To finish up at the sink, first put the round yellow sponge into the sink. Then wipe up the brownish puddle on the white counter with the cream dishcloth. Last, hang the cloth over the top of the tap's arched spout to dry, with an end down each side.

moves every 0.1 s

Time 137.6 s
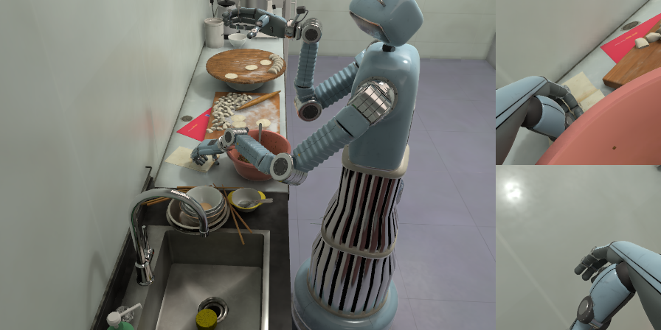C537 R491618602421519441438481576108t516523626i525655627m507655627r489656622l472656603e555693604 L461757603514598511587493451041t516439627i525383627m506380628r489382623l473379606e531703519

L508506478499515498500
L507506477499515498500m500501502
L506506475499516498500
L505506472499516498500m500501501
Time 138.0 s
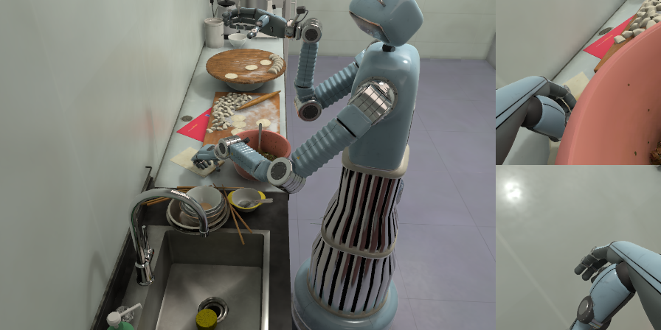C537 R491618602421518441438481576108t516523626i525655627m507655627r489656622l472656603e555693604 L464757593516598507573493432040t516439627i525383627m506381628r489382623l473379606e528699506

L503506472499516498500m500501501
L502506473499516497500m500501501
L499506476499515498500m500501501
L496506479498515498500
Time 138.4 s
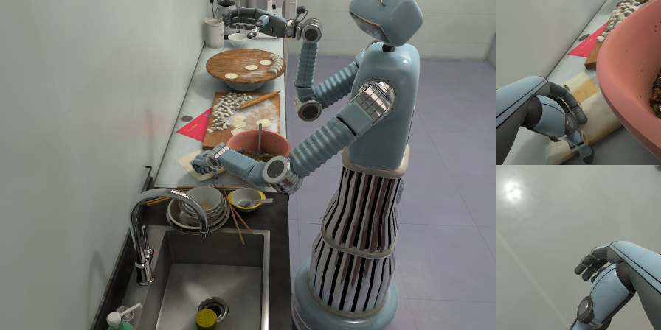C537 R491618602421518441438481576108t516523626i525655627m507655627r489656622l472656603e555693604 L463758583518598503555493417040t516439627i525383627m507382627r489382623l473379606e525693498

L495506481498516498500
L495506482499516498500
L496506484499516499500m500500502
L497505488499515499500r500499499
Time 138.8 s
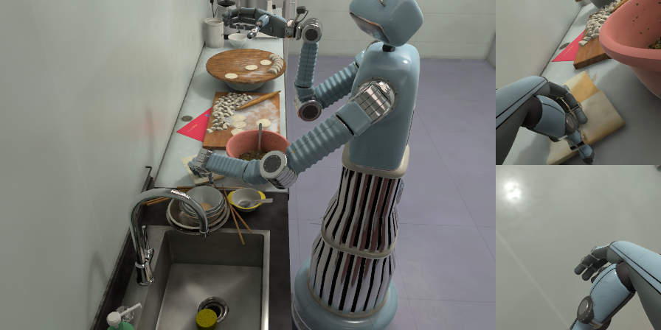C537 R491618602421519441438481576108t516523626i525655627m507655627r489656622l472656603e555693604 L461758577518598499534493406039t516439627i525383627m507383627r489382623l473379606e522690501

L503505496498515499500
L509505505498516499500
L513505511500516499500
L514506513501515499500r500500501
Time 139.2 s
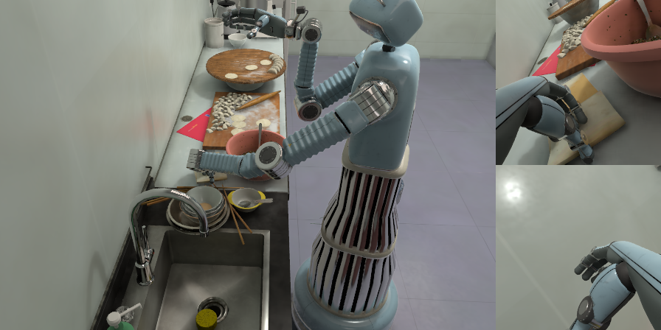C537 R491618602421519441438481576108t516523626i525655627m507655627r489656622l472656603e555693603 L464758579517598496512494401038t516439627i525383627m506385627r489382622l473379606e519688510

L510506507504509500500m500497502
L506507501507504500500m500496502
L504507498507501500500
L503507498505500499500m500496502
